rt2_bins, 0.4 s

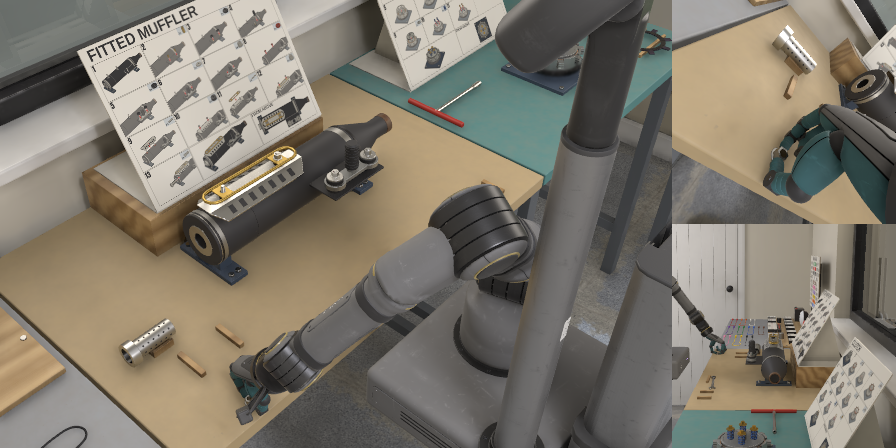R 297 308 818, 0 0 -100, 98 -17 0, 5, tips 15 25 91, 16 49 92, 5 36 57. Base. Camera -306 773 1828, 51 -55 -66, -74 -68 0

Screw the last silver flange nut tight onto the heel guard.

0 154 109 156 128 128 133 255 128 128 128 128 128 128 128 128 126 128 128 128
